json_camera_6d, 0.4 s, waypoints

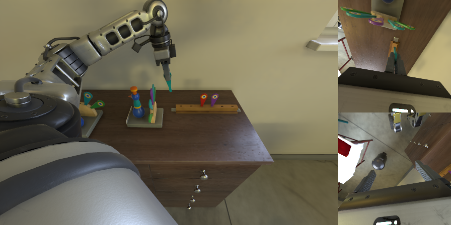R 308 101 30, 0 72 69, -71 -49 51, 110. L -5 -143 524, 17 71 68, 1 -70 72, 4. Base. Head 45 44. Camera 445, 0 -72 -69
{"right": {"position": [0.308, 0.101, 0.030], "rotation": [-0.702, 0.490, -0.517, -0.712, -0.485, 0.507], "gripper": 0.110}, "left": {"position": [-0.005, -0.143, 0.524], "rotation": [-0.985, 0.119, 0.127, 0.009, -0.695, 0.719], "gripper": 0.004}, "base": [0.000, 0.000, 0.000], "head": [0.777, 0.763]}

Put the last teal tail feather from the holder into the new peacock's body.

{"right": {"position": [0.308, 0.101, 0.030], "rotation": [-0.702, 0.491, -0.516, -0.712, -0.485, 0.508], "gripper": 0.110}, "left": {"position": [-0.116, -0.193, 0.460], "rotation": [-0.929, 0.253, 0.270, 0.022, -0.691, 0.723], "gripper": 0.000}, "base": [0.000, 0.000, 0.000], "head": [0.775, 0.763]}
